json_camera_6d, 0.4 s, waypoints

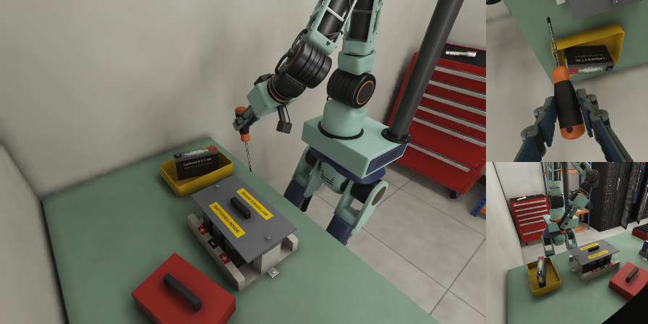R 6 -113 749, -41 25 88, -80 37 -48, 32. Base. Camera 636, 0 -80 -61
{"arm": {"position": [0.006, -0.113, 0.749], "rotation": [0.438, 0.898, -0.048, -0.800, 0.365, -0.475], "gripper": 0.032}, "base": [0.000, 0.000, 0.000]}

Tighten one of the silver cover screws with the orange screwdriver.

{"arm": {"position": [-0.058, -0.091, 0.716], "rotation": [0.329, 0.928, 0.177, -0.798, 0.373, -0.473], "gripper": 0.000}, "base": [0.000, 0.000, 0.000]}
